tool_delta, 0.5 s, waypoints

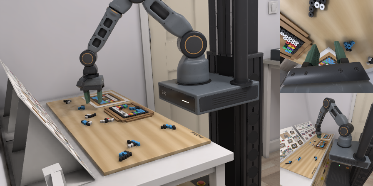R -233 368 1352, 0 100 -1, -99 0 13, 44. Base. Camera 1208, -2 25 97, 100 8 0

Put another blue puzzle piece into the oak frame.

R472572515500500465500
